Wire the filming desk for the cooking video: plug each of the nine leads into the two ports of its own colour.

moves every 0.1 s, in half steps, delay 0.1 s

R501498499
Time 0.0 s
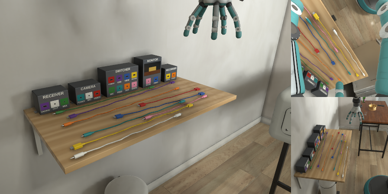C522 R558516452500600500429500430158t500410647i585472647m553573647r447573647l415472647e597412368

B503500499
B510499498
B520497495
B529496493
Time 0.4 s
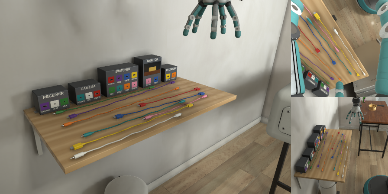C522 R557515454500600500428500430158t500410647i585472647m553573647r447573647l415472647e596412369

B537495491
B543495489
B547494488
R501500501 B548494488
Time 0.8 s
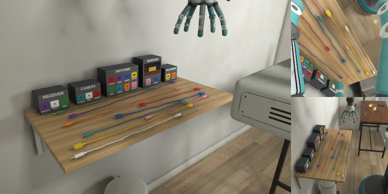C522 R550516469500600500426500432158t500410647i585472647m553573647r447573647l415472647e588412382

B547494489
B544494489
B539495490
B533496492
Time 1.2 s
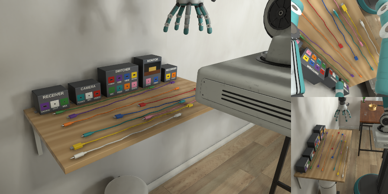C522 R542516488500600500424500435158t500410647i585472647m553573647r447573647l415472647e577412399

B525497494
B515498496
hold
hold
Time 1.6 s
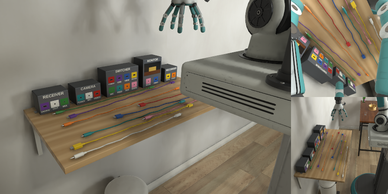C522 R539516497500600500423500436158t500410647i585472647m553573647r447573647l415472647e572412409

hold
hold
hold
hold
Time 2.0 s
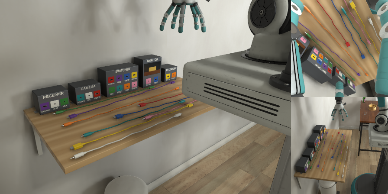C522 R539516496500600500423500436158t500410647i585472647m553573647r447573647l415472647e571412409

hold
hold
hold
R499502496500502500500
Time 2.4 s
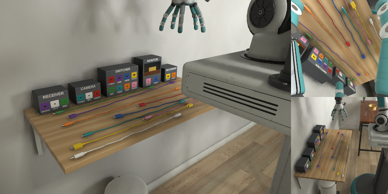C522 R539516497500600500423500436158t500410647i585472647m553573647r447573647l415472647e571412409

R493508495500506500500t500502500i498501500m499499500r501499500l502501500
R488512492501512501500t500505500i495502500m497496500r503496500l505502500
R485516489505520503500t500508500i492503500m495493500r505493500l508503500
R480518486508530506500t500510500i491503500m494492500r506492500l509503500
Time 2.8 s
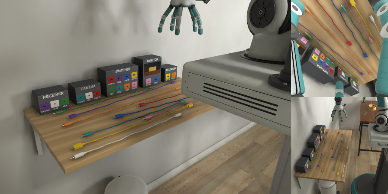C522 R537518496500600501419500441157t500414647i582474647m551570647r449570647l418474647e571412410

R474518483509538508500t500510500i490503500m494492500r506492500l510503500
R474520483509542508500t500508500i490503500m494492500r506492500l510503500
R473520481509544510500t500506500i490503500m494491500r506491500l510503500
R471520483509544513500t500505500i490503500m494491500r506491500l510503500
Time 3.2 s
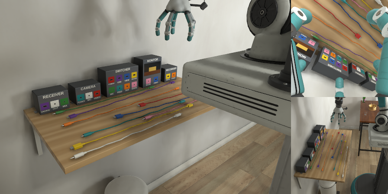C522 R531523492496600508406499467132t500426647i570477647m543560647r457560647l430477647e571411407

R471520483509544513500t500506500i490503500m494491500r506491500l510503500
R471520483506542513500t500507500i490503500m494491500r506491500l510503500
R473518481505542514500t500508500i489503500m493491500r507491500l511503500
R471518483506542516500t500508500i489504500m493491500r507491500l511504500
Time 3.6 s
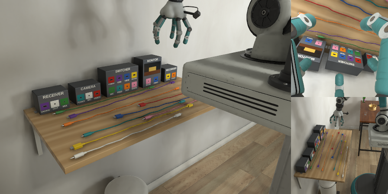C522 R524527489490598516400490499110t500433647i558481647m536549647r464549647l442481647e571411404

R470520481505542517500t500508500i489504500m493491500r507491500l511504500
R470522481503542519500t500508500i489504500m493491500r507491500l511504500
R470522481502542520500t500508500i489504500m493490500r507490500l511504500
R470520481500542521500t500509500i489504500m493490500r507490500l511504500
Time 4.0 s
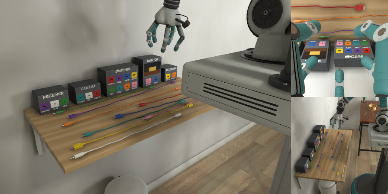C522 R517532485484596523407477530085t500443647i545485647m528539647r472539647l455485647e571410402

R470520481500542521500t500510500i489504500m493490500r507490500l511504500
R470520484497542521500t500511500i488503500m493490500r507490500l511503500
R470520484497540521500t500512499i488503499m493490499r507490499l512503499
R470522481497540524500t500512499i488504499m493490499r507490499l512504499
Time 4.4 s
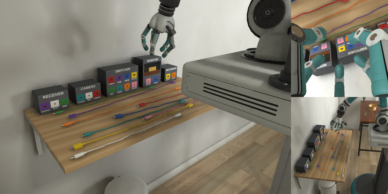C522 R509537482478593528426465557058t500456647i532490647m520527647r480527647l468490647e569411402

R469522480496540525500t500511500i494502500m496495500r504495500l511504500
R469522480494542527500t500511500i495502500m497496500r503496500l505502500
R468522483493542525500t500511500i496501500m497496500r503496500l504501500
R468522483493538525500t500511500i496501500
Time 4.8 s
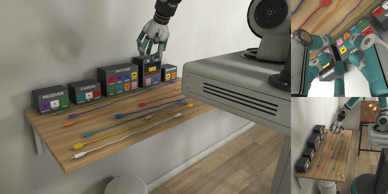C522 R502542478470590533454456577037t500470647i523492647m514520647r485520647l478493647e566411403

R471520483491536526500t500509496i485505493m491487493r509487493l515505493
R470520481493536528500t500501500i499501500m499499500r501499500l501500500
R470520481493538528500t500501501
R469522480487538528500t500509496i490503494m494492494r506492494l509503494
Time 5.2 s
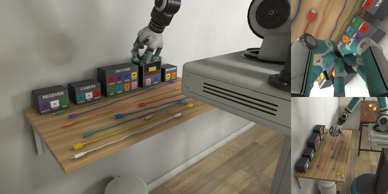C522 R495547474463585537487455588020t500478645i516495644m510513644r490513644l485495644e562412406

R467520481484536527500t500499500i503499501m502503501r498503501l497499501
R466520482483534529500t500501500i499500500m499499500r501499500l501500500
R468520483484534530500t500496503i508497504m505507504r495507504l492498504
R471520483486534529500
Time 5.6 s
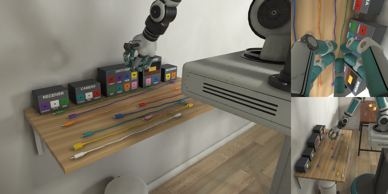C522 R487552470457582539520467592019t500480645i516495645m510513645r490513645l484495645e556414409

R474520483484532527500t500499501
R474522483481532527500l498499501
R474522483481532527500
R474522486483532529500
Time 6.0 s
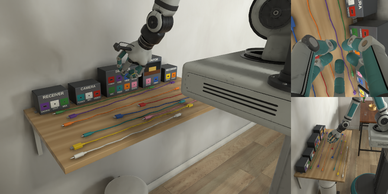C522 R481557467451577540547485587026t500479647i520493646m512517646r488517646l480494647e550417412

R474522486481532530500
R475524484480530529500
R477524486480528526500
R481522488485522522500
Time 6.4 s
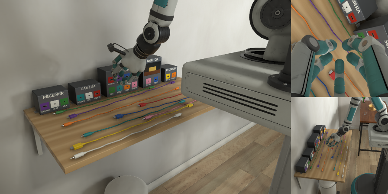C522 R474562463445573541567509574026t500479647i520493646m512517646r488517646l480493647e542422415

R486520491488514516500
R491516492492508509500
R496510496
R499504499
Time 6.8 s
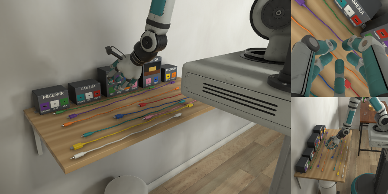C522 R471566461442570541573522565026t500479647i520493646m512517646r488517646l480493647e536426417

R503500500500500500500
R503498500
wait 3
R506496500
hold
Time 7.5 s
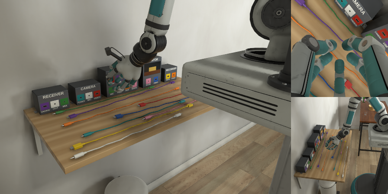C522 R470567461442570541573522565026t500479647i520493646m512517646r488517646l480493647e535426417

hold
hold
R499494499
R493490498499502499500t500502500i499501500m499499500r501499500l502501500
R480490496497504497500t500505500i496502500m497496500r503496500l505502500
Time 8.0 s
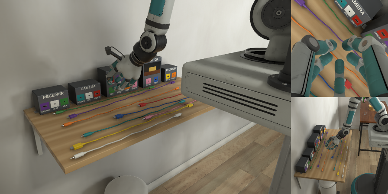C522 R470566461442571541573522565026t500479647i520493646m512517646r488517646l480493647e535426417

R468494497497506497500t500505500
R452502494496510496500t500505500i495501500m497496500r503496500l505502500
R441510494495512494500t500505500i495501500m497496500r503496500l506502500
R438516493495512494500t500505500i495501500m497496500r503496500l505502500
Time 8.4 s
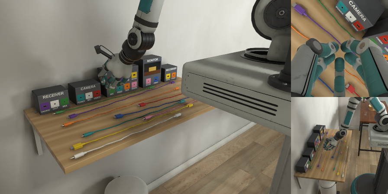C522 R461566460447574543577521560016t500485647i516495647m509513647r491513647l485495647e533427414

R444520494496510496500t500505500i495502500m497496500r503496500l506502500
R447524494495510497500t500505500i495502500m497496500r503496500l506502499
R448526495495510497500t500506500i494502500m497495500r503495500l508502502
R449528497496510496500t500507499i493502500m496494500r504494500l508502501
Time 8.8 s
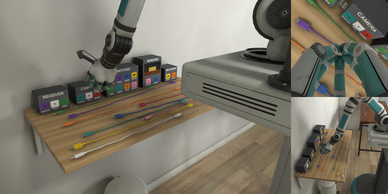C522 R448571459454577544583520553007t500489648i512496648m507510648r493510648l489497648e524433413

R451528498496510496500i491503501m495493501r505492501
R451530498495508497500t500508496i491503495m495493495r505492495l512503494
R452534500496508498500t500509495i490503493m494492493r506491493l512503494
R454536503497508497500t500508496i490503494m494492493r505492493l511503495
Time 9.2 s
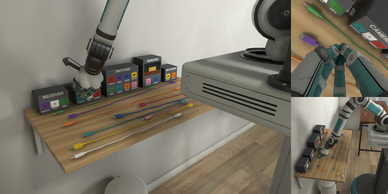C522 R437579459459580544587519546004t500491649i510497651m506508650r494509651l491497651e515441412

R459538505497508497500t500508496i490503495r506491494l511504495
R469532504496506498500t500507496i490503495m494492495
R480524504m493492495r507491495
R490514504i491503495
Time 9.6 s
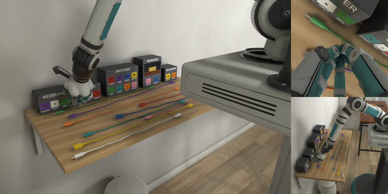C522 R428587459463582544589518541004t500492648i510498650m506509649r494509650l491498651e508451413

R497508503m494491495r507491494l510504495
hold
Rt500506496r508491494
Ri492503495m494491494
Rl509504495
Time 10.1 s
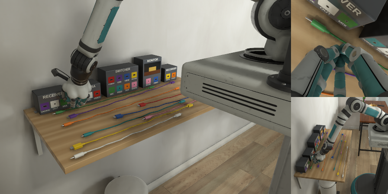C522 R427589460463582544589518541004t500491648i510498650m506509650r495509650l491498651e506454413

R503500500m495492494
R503506500
R503512500m495492495l509504496
R504520502t500505496i493504495r508491494
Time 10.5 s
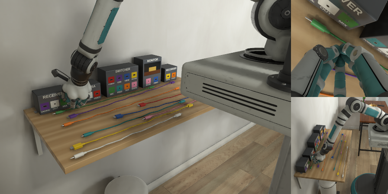C522 R427590460463582544589518542004t500492647i510497649m507509649r495509650l491498651e506454413

R504524502500502500500l508504496
R503520500
R501512499m495492495r507491494
R504506499i493504496
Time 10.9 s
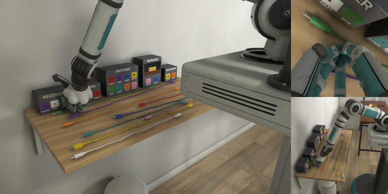C522 R427594460464582544590518541004t500491647i511497649m507509649r496509649l492498651e504458414

R507504496t500505497i494504496m495492495l506504497
R516504485m496492495l506505497
R524502473t500505497i494504496r507491495l505505497
R530502465t500505497l505506497
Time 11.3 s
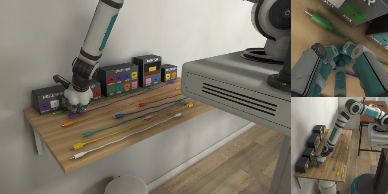C522 R428595459463582545590518541004t500491647i511497649m508508649r496509649l493498651e504458414

R530502465i494504496r507491495l505506497
R523500477t500504496m496492495r507491494l504506497
R513496488t500504497i494504496r508491494
R504484499t500504497i495504496
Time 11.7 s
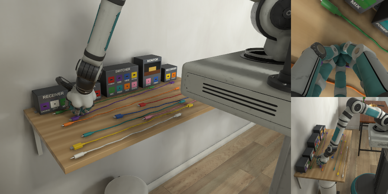C522 R433594453463582544590518541004t500490646i511497649m509508649r497509650l492498651e505455411

R499472508
R493472528l504506496
R486482544m496493496
R480494555i495505497r506492495
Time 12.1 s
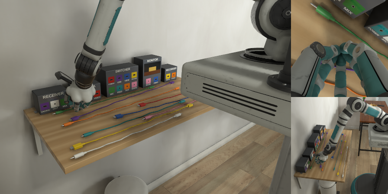C522 R431590457464582544590518541004t500491646i512496648m509508648r498508649l491499651e506452411

R478498557t500496499i501503498m498496500r504495498l500503500
R480498558t500497500i499504501m498495501r503495499
R483502553t500497500m497495500l501503499
R488510535t500498501i499504500
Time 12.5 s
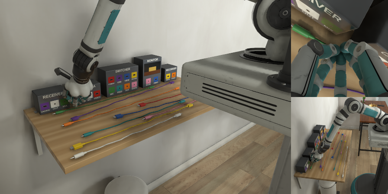C522 R426590469464582544590518541006t500488645i514496649m511508651r498508650l488499652e506457418

R498518515i497504499
R500518506t500500501
R501518504t500498499i497505496m498494495r506494496l505504495
R503512503t500502498i491506492m494489493r509489493l512505493
